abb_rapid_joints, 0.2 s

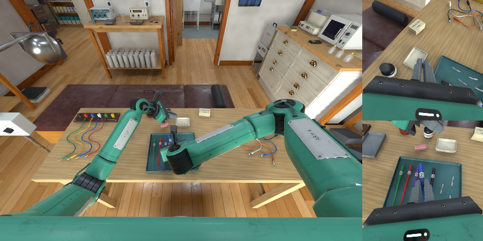R joints 75 15 -109 122 -161 87 96, 480 45 97, 69 19 -70, 33 -94 8, 8. L joints 31 15 -27 94 -123 73 -38, 654 38 109, 31 -71 -64, -93 -37 -4, 6. Torso joints 721. Camera 134 1 659, 66 0 -75, 0 -100 0
T_ROB_R: MoveAbsJ [74.9,15.5,-109.1,121.8,-160.8,86.6,95.9], vmax, fine, tool0;
T_ROB_R: g_MoveTo 8.5;
T_ROB_L: MoveAbsJ [30.7,15.3,-26.7,94.4,-123.0,72.7,-37.7], vmax, fine, tool0;
T_ROB_L: g_MoveTo 5.7;
Set_torso [720.9];

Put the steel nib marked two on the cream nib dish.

T_ROB_R: MoveAbsJ [71.6,12.1,-108.8,117.9,-160.5,91.9,105.2], vmax, fine, tool0;
T_ROB_R: g_MoveTo 0.1;
T_ROB_L: MoveAbsJ [30.2,11.6,-27.5,90.6,-131.1,68.8,-30.4], vmax, fine, tool0;
T_ROB_L: g_MoveTo 0.0;
Set_torso [719.9];
